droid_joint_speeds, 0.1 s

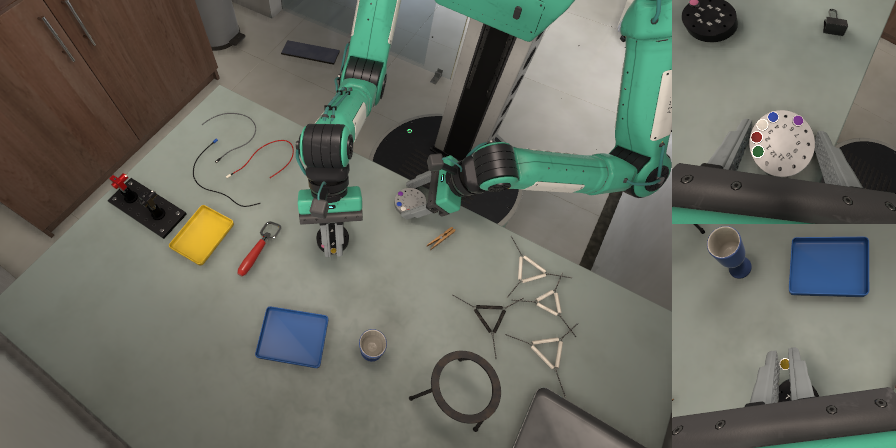R joints 36 -11 -20 84 12 -92 166, 694 35 90, 37 32 -87, 65 -76 0, 11. L joints 10 28 -31 121 -133 73 -21, 474 77 20, 28 -59 -76, -90 -43 0, 69. Torso joints 608. Camera 944 258 823, -36 -30 -88, -60 80 -3

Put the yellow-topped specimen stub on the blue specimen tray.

[0.63, -0.11, 0.16, -1.25, 0.06, 0.62, -0.11, 0.93, 0.00, 0.00, 0.00, 0.01, 0.00, 0.01, 0.01, 0.47, -0.003]
